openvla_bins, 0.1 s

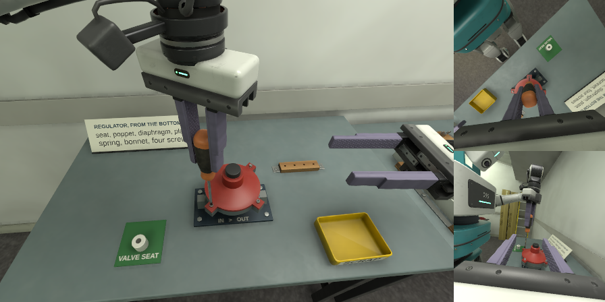R 201 13 335, -100 0 0, 0 -72 69, 70. L -33 11 325, 0 69 72, -87 -35 34, 29. Base. Head 0 46. Camera 489, 0 -70 -72

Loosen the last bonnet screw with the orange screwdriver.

128 128 128 128 128 128 139 127 128 129 128 98 97 0 128 128 128 128 128
